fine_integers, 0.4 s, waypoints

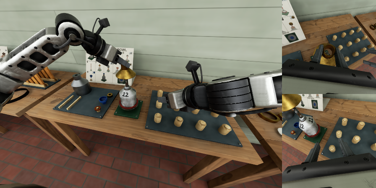R 430 -17 192, 61 45 -65, 59 -81 0, 57. L 510 190 283, 64 -41 -65, -54 -84 1, 35. Camera 123 20 445, 75 18 -63, 23 -97 0
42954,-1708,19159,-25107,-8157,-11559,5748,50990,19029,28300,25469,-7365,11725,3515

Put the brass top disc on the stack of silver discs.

42959,-1727,19170,-25120,-8163,-11540,5748,50921,19027,23689,25545,-7427,11689,19
